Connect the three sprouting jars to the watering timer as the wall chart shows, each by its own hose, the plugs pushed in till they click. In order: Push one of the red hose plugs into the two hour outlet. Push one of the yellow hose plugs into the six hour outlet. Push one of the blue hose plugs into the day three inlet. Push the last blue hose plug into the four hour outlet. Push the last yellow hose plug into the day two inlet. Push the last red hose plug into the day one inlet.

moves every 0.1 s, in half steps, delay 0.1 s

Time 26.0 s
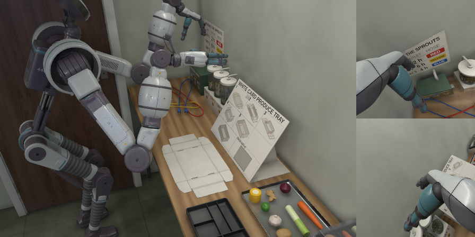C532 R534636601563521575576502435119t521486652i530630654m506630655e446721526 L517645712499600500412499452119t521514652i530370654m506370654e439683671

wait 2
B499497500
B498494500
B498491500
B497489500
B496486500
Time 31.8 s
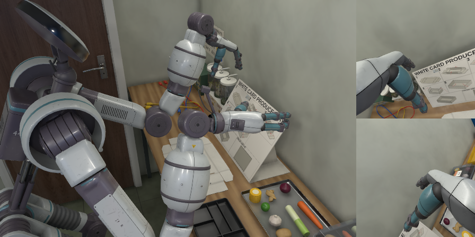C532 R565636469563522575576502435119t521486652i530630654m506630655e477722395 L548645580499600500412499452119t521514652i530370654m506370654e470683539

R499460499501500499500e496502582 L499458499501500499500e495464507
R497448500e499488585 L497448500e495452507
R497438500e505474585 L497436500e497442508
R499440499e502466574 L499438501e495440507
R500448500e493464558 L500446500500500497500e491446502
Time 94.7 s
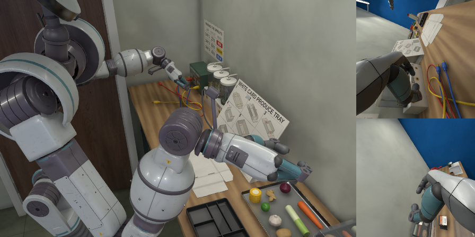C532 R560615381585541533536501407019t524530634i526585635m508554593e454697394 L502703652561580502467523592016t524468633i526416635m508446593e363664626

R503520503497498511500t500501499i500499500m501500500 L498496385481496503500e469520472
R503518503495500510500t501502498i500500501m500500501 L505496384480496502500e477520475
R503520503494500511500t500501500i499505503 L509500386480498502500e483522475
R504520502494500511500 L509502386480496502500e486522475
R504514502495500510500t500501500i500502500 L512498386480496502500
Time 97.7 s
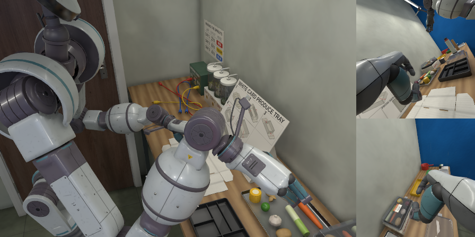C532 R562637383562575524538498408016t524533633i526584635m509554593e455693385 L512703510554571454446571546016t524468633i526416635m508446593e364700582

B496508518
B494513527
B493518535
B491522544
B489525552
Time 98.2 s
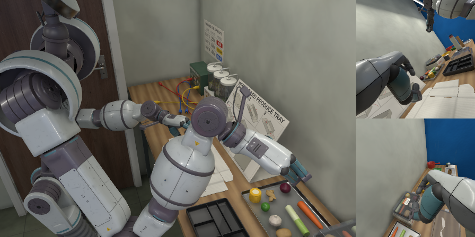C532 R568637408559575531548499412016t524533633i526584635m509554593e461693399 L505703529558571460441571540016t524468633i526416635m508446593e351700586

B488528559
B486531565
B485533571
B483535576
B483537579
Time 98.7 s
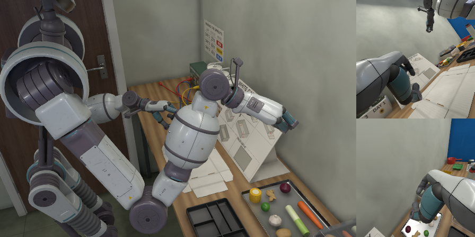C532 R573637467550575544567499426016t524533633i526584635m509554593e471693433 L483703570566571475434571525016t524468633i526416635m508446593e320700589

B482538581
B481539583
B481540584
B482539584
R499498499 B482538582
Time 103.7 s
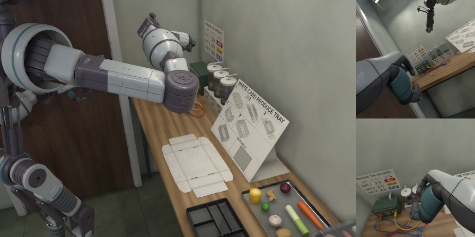C532 R500637630509575566599498489016t524533633i526584635m509554593e498621489 L365702647566571525434571475016t524468633i526416635m508446593e231700552

Re507460493
Re506462495
Re504464496
Re504466496
Re504468496
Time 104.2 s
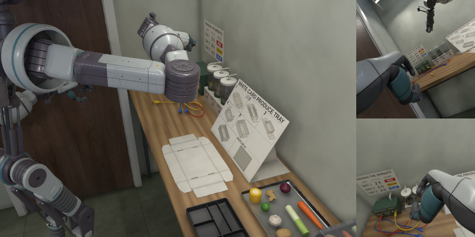C532 R500637630509575566599498489016t524533633i526584635m509554593e500612488 L365703647566571525434571474016t524468633i526416635m508446593e231700552

Re503470497
Re503470497
Re503470497
R500502500e501474501
Re501474499
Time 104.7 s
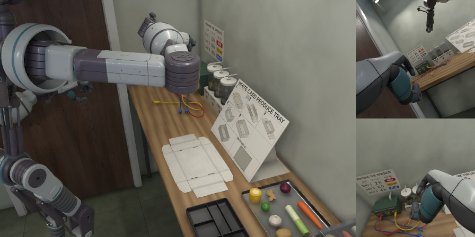C532 R500637630509575566599498489016t524533633i526584635m509554593e500605488 L365703647566571525434571474016t524468633i526416635m508446593e231701552

Re501472499
Re501474499
Re501476499
Re500474503
hold
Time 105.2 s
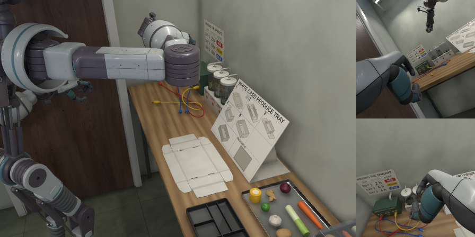C532 R500637630509575566599498489016t524533633i526584635m509554593e500598488 L365703647566571525434571474016t524468633i526416635m508446593e231700552

hold
hold
hold
hold
Re500488500
hold
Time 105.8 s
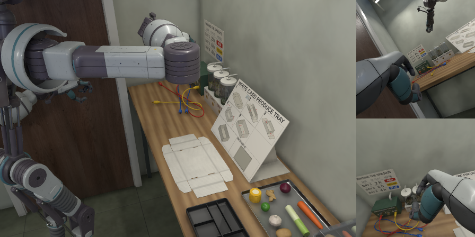C532 R500637630509575566599498489016t524533633i526584635m509554593e500597488 L365703647566571525434571474016t524468633i526416635m508446593e231700552

Re500480500
R499502499e500478500
Re500478500
Re500480500
hold
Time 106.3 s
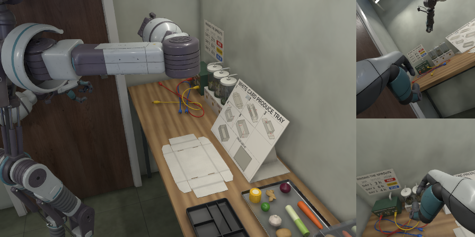C532 R500637630509575566599498489016t524533633i526584635m509554593e500592488 L365703647566571525434571474016t524468633i526416635m508446593e231700552

Re500486500
hold
hold
hold
R501508501496500501500
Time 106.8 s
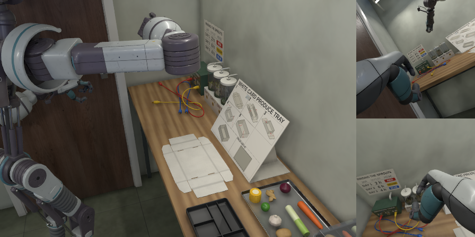C532 R500637630509575566599498489016t524533633i526584635m509554593e500590488 L365703647566571525434571474016t524468633i526416635m508446593e231700552

R500518503490500501500
R501536507480500502500
R502552509472500502500
R501572513460498501500e507488572
R502586514450498502500e507486588
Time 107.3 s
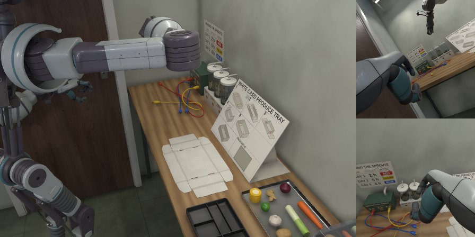C532 R500648631507586550599497490016t524533633i526584635m509554593e502589498 L365703647566571525434571474016t524468633i526416635m508446593e231700552

R502594517446498503500e504488605
R502600517445498505500e499496615
R501600518445498502500e495500622
R501600518445498502500e489508627
R501602518445498502500e481516631
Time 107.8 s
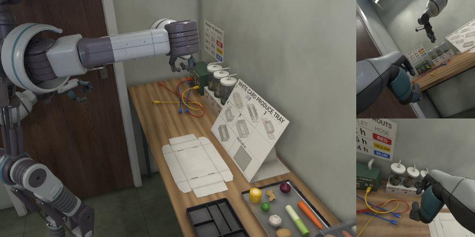C532 R501674633504600504600496494016t524533633i526584635m509554593e501588526 L365703647566571525434570474016t524468633i526416635m508446593e231701552

R502602520445498502500e473524630
R501604518445498502500e466534632
R502606517445498502500e457544631
R501608516446498503500e450556629
R501604516448498502500e441566622
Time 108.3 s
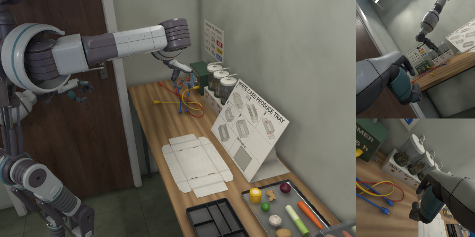C532 R501701635502590457600497497016t524533633i526584635m509554593e491598559 L365703647566571525434571474016t524468633i526416635m508446593e231700552

R501602513455498501500e439574608
R501596510465498500500e439574588
R501582507476498500500e451564561
R501562504486498499500
R501542501
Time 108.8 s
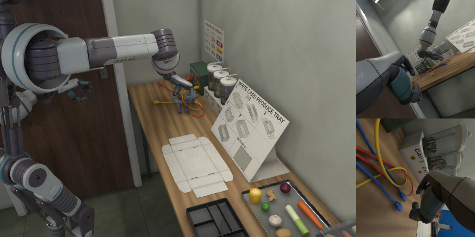C532 R501722637501573432600498499016t524533633i526584635m509554593e478615580 L365703648566571525434571474016t524468633i526416635m508446593e231700552

R501526499
R501510499
R500504500500500500500
hold
hold
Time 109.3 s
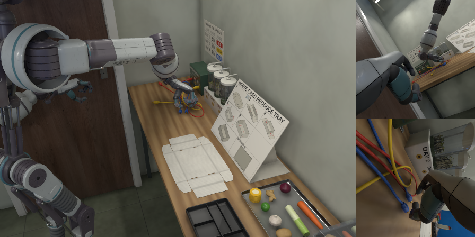C532 R501725637501573432600497499016t524533633i526584635m509554593e476618581 L365703647566571525434571474016t524468633i526416635m508446593e231700552

R498504486500502500500
R500508470500504500500
R501512456500508500500
R502514452501508501500
R501520456501508501500e517502477
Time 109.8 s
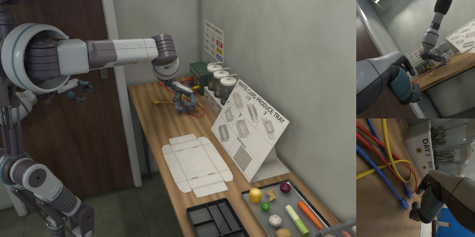C532 R501728629498573432600497495016t524533633i526584635m509554593e480618576 L365703647566571525434571474016t524468633i526416635m508446593e231700552

R500524467500506500500
R499524490
R501524510
R503516527
R504506537
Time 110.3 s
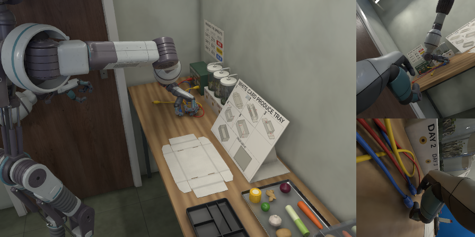C532 R501733628496573432600497492016t523533633i526584635m509554593e479621576 L365703647566571525434571474016t524468633i526416635m508446593e231700552

R504504543
R504504543i500500501
R504506534
R502510523t501500501
R501510513
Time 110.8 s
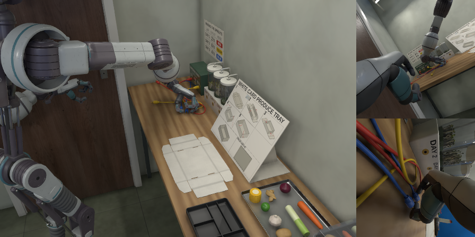C532 R502733636497573432600497492016t523533633i525584635m509554593e473624583 L365703647566571525434571474016t524468633i526416635m508446593e231700552

hold
Rt502499500i500499500
hold
Rt503499500
R501504504
R500500506
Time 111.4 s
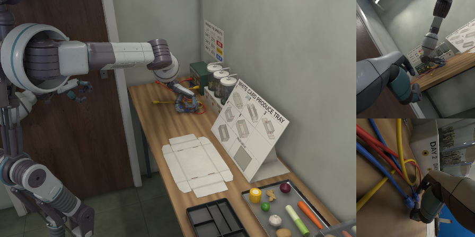C532 R502733636497573432600496492016t523533633i525584635m509554593e473625583 L365703647566571525434571474016t524468633i526416635m508446593e231700552

R501496510499494501500t503500501
R501496513499490501500
R499498511500490500500i500499500
R498504507500494500500
Re497496506
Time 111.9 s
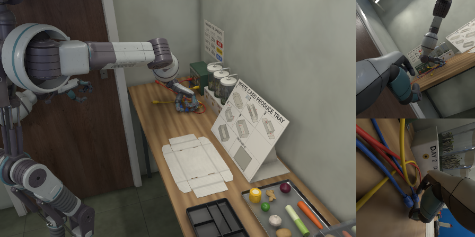C532 R502732638500573432600497497016t526533634i525583635m509554593e473624583 L365703647566571525434571474016t524468633i526416635m508446593e231700553

Rt500499500
hold
hold
R500504503t499501500i500498500
R500504506t499505500i501495500
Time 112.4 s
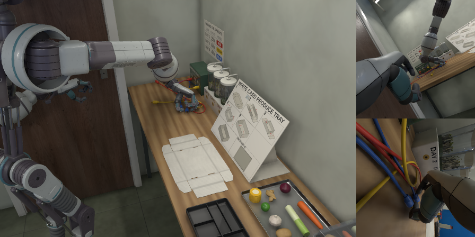C532 R502732639501573432600497498016t525532633i525583636m509554593e473623584 L365703647566571525434571474016t524468633i526416635m508446593e231701553

R500504506i501495500
Ri501494500
Rt500502500i501494499
Ri500499499
Rt500502500
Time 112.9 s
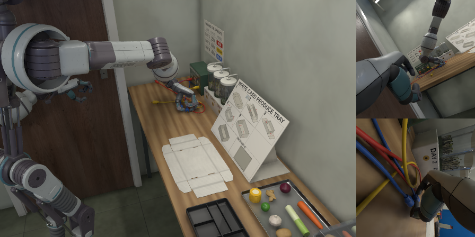C532 R503732639501573432600496497009t524538634i526579636m509554593e472623585 L365703647566571525434571474016t524468633i526416635m508446593e231701552

Rt500502500i500500499
R499498501t500503500
R500490500500498503500t500503500
R501476501t500503500i500499500
R503460500499496501500t500503500
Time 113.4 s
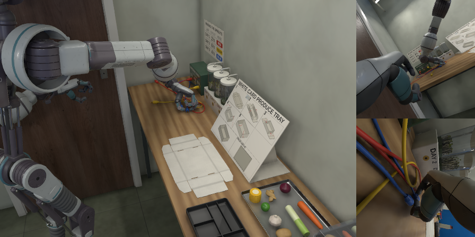C532 R502731639501573432600497498006t524541634i526580635m509554593e473622584 L365703647566571525434571474016t524468633i526416635m508446593e231701552

R504446502497490503500
R504438502494480505500t500502500e523446484
R510436502491468508500t500503500e525438480
R513436505490458512500e527436476
R515442505487452515500t500503500e528438469
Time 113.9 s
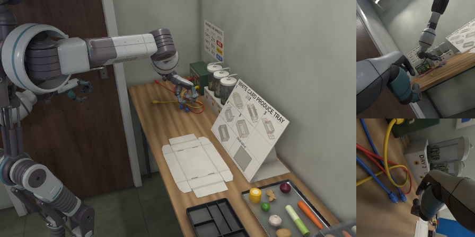C532 R504717640510570430599502516002t524544634i526580636m509554593e479608579 L365702647566571525434571475016t524468633i526416635m508446593e231700553

R517448504485446516500t500503500e530444462
R517458504485444516500e536468448
R518460505485444516500t500503500e537472442
R518472502485444516500t500503500e534476445
R521476502487444515500t500503499e534486436
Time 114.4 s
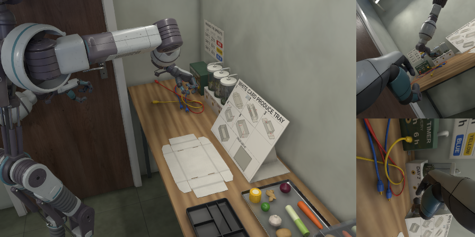C532 R510704641535564431579520558000t524548634i526580636m509554593e488598567 L365703647566571525434571474016t524468633i526416635m508446593e231700552

R521486502487444515500t500501498i500497499e531494436
R523494501485444516500t501507495i502489496m500500497
R524498502485444516500t500501500i501497500m500500501
R523508501485444516500i500497501m500500501
R523518501486444518500i500498502
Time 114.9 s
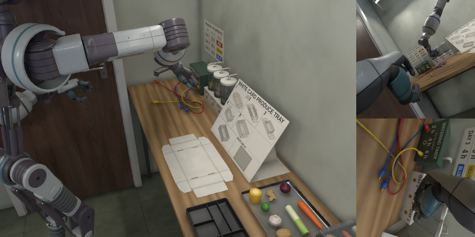C532 R516701643558562446538538584000t525553632i527573634m509554592e494596553 L365703647566571525434571475016t524468633i526416635m508446593e231700553

R524524502486444518500i500496501e519512444
R528528501488444516500i501495500e516518450
R527536500488446516500i501495500
R525532501488454514500
R520530501491462511500t501509495i501491495m500500498
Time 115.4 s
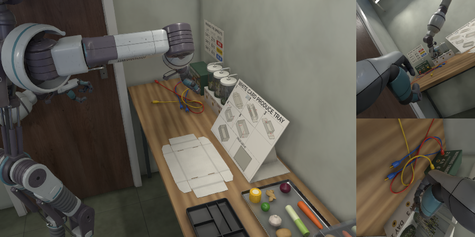C532 R523708644569565470489551585000t524551633i528568636m509554593e498598543 L365702647566571525434571475016t524468633i526416635m508446593e231700553

R513522502494474508500t501508496i501494496m500499496
R508514500497484506500t500503499i500499499
Rt500501499i500500499m500500496
R501504499499498501500m500500496
Rm500500496
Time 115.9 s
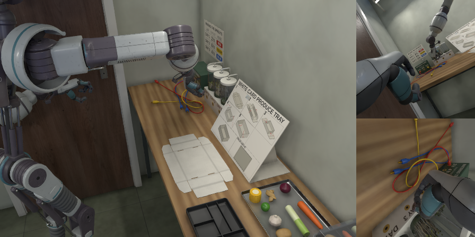C532 R525712645571568479472553580000t524552633i527568635m509554588e498599542 L365703647566571525434571474016t524468633i526416635m508446593e231700552

Rm500501497
Rm500501499
R499496499501506499500t500496500i500503500m500500502
R494492497504512496500t500487502i499511501m500500503
R485490495507524493500t500482502i498515500
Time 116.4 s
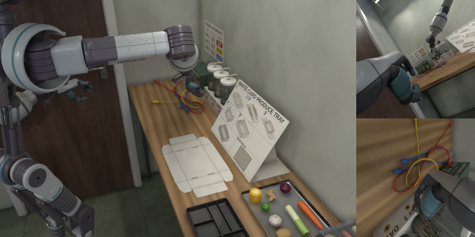C532 R525712645570567477476553581000t524547633i527572635m509554586e498599542 L365703647566571525434571474016t524468633i526416635m508446593e231700552

R478492493510536491500t500484502m500500507e497502514
R471492494513546488500t500492500e493504522
R468490494513552485500t500497499e492508529
R466492493515554484500t500500499e489514535
R469498490515556484500e487518539
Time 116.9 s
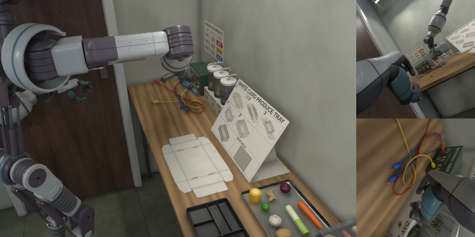C532 R518709642564564457515544589016t524533633i525584635m509554593e496601547 L365703647566571525434571474016t524468633i526416635m508446593e231700552

R473500492515556484500e483520543
R473508492513556485500e481526547
R476510495513556485500e479528549
R478516493515556484500e478532547
R480518493515554484500e477534546
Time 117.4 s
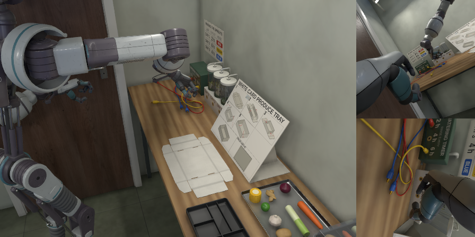C532 R510711639546564438562527574016t524533633i525584635m509554593e492607557 L365703647566571525434571474016t524468633i526416635m508446593e231700552

R483520494515554484500e475534544
R485528492513554485500
R486530494513556485500
R488534492513556485500
R490538492513554485500
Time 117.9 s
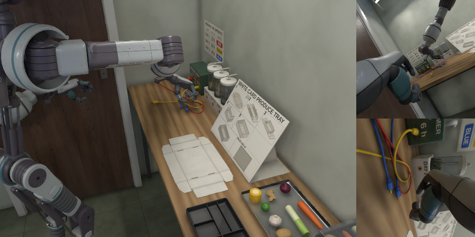C532 R506718637522568430592509537016t524533633i525584635m509554593e486618567 L365703647566571525434571474016t524468633i526416635m508446593e231700552

R492538491512548486500e473540530
R496532493510542488500
R496522496508530490500
R497516497505518493500
R499506499502508496500
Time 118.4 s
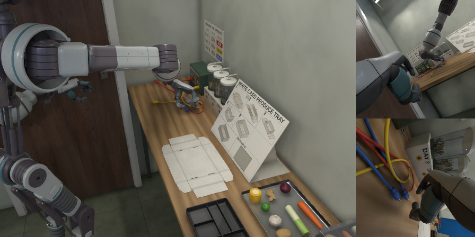C532 R504725635506573432600498506016t524533633i525584635m509554593e480626572 L365703647566571525434571474016t524468633i526416635m508446593e231700552

hold
hold
hold
R499510496
R498518489
R498530483
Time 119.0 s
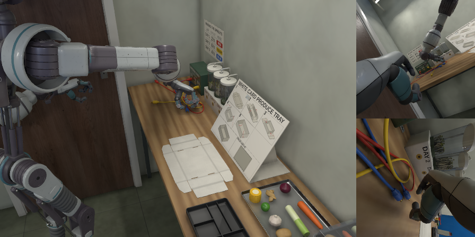C532 R503727634505573432600497505016t524533633i525584635m509554593e480627572 L365703647566571525434571474016t524468633i526416635m508446593e231700552

R499534484
R499530490
R500522497
hold
hold
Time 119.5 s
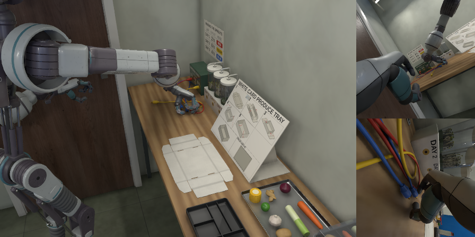C532 R503733632506573432600497505016t523533633i525584635m509554593e479631571 L365702647566571525434571475016t524468633i526416635m508446593e231700552

hold
Rt502500500
R500504500i500499500
R500500506
R499496511i500499501
R499496525t502500501
R500496535e480498532
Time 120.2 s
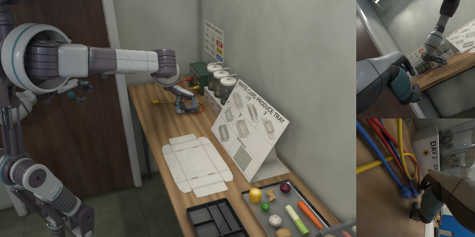C532 R503732634505573432600497505016t525533633i525583636m509554593e478631573 L365703647566571525434571474016t524468633i526416635m508446593e231700552

R497498541t500499500e474500537
R498498540t499500500e474504534
R498500534i500500499e476506527
R502502523e482504519
R500502506
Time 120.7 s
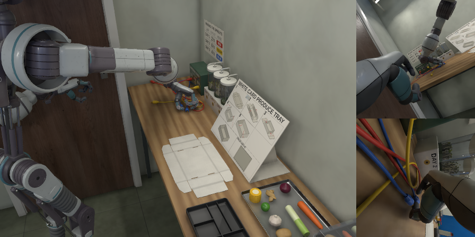C532 R503732643505573432600497505016t524533634i525583635m509554593e472632581 L365703647566571525434571474016t524468633i526416635m508446593e231700552

R499502487
R499508484
R502510490
R500510497
hold
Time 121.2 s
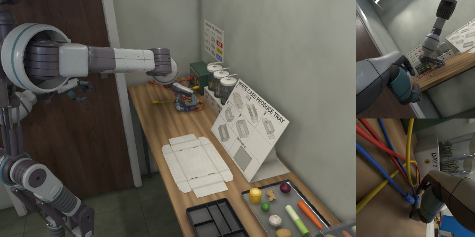C532 R503733641506573432600496505015t524533633i526583634m509554593e473632579 L365703647566571525434571474016t524468633i526416635m508446593e231700552

Rt501500500
Ri500500501
Rt501501500
Rt501505500i500496501
hold
R502508496500502503500i500499501
Ri500502500
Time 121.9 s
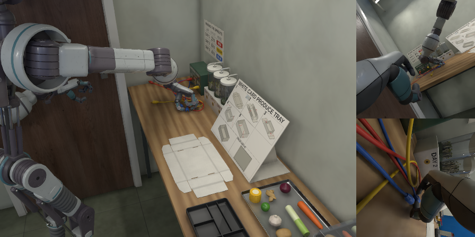C532 R503733641506573432600496505011t524537633i526582635m509554593e473632579 L365703647566571525434571474016t524468633i526416635m508446593e231700552

hold
Rt500501500
Rt500501500
hold
Rt500501500
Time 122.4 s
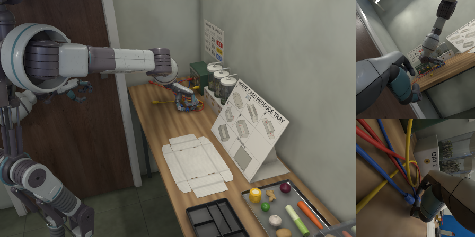C532 R503733641505574433600496504009t524539633i526583634m509554593e473632579 L365703647566571525434571474016t524468633i526416635m508446593e231700552

Rt500502500
Rt500502501
hold
Rt500501500
Rt501501500
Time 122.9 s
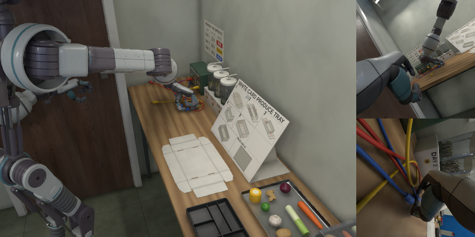C532 R503733641505574433600496504007t524541633i526583634m509554593e474632579 L365703647566571525434571474016t524468633i526416635m508446593e231700552

hold
Rt501502500
hold
hold
hold
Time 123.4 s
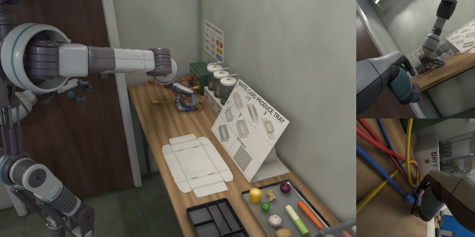C532 R503733641505574433600496504006t524542633i526583634m509554593e474632579 L365703647566571525434571474016t524468633i526416635m508446593e231700552

Rt500501500
hold
Rt500501500
Rt500501500
hold
Rt501499499i500499500m500500499
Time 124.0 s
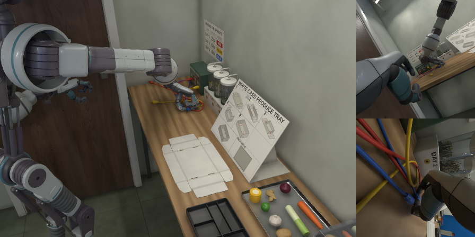C532 R503733641505574433600496504005t524543633i526583634m509554593e474632579 L365703647566571525434571474016t524468633i526416635m508446593e231700552

Rt501507496i501492498m500500496
Rt503515492i503484494m500499496
Rt503520489i504480491m500500496
Ri504480491m500500496
Rt503519490m500500496
